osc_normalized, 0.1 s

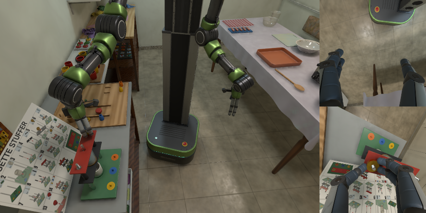R 705 -249 231, 14 14 -98, 68 71 20, 21, tips 0 -21 145, 12 18 146, -12 17 146. L 170 390 24, 0 0 -100, -100 0 0, 126, tips 0 75 145, 12 -74 147, -12 -74 147. Base. Camera 1054 169 809, -68 -20 -70, -26 97 -2

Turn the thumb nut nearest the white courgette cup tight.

[0.000, 0.000, 0.000, -0.002, 0.001, -0.342, 0.90, 0.000, 0.000, 0.000, 0.000, 0.000, 0.000, 0.000, 0.000, 0.000, 0.000, 0.000, 0.000, 0.000, 0.000, 0.000, -1.00, 0.000, 0.000, 0.000, 0.000, 0.000, 0.000, 0.000, 0.000, 0.000, 0.000, 0.000, 0.000]
